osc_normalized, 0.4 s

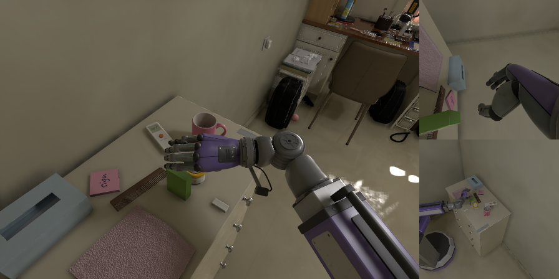R 379 -526 175, 66 -51 -55, 75 39 53, 46, tips 15 17 122, 21 78 123, 4 78 123, -12 78 120, -28 81 106. Camera 426 -178 602, -21 -68 -70, -97 21 9

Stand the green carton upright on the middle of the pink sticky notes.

[-0.138, 0.029, -0.190, -0.306, 0.276, 0.195, 0.02, 0.000, 0.000, 0.000, 0.000, 0.000, 0.000, 0.000, 0.000, 0.000, 0.000, 0.000, 0.000, 0.000, 0.000, 0.000]
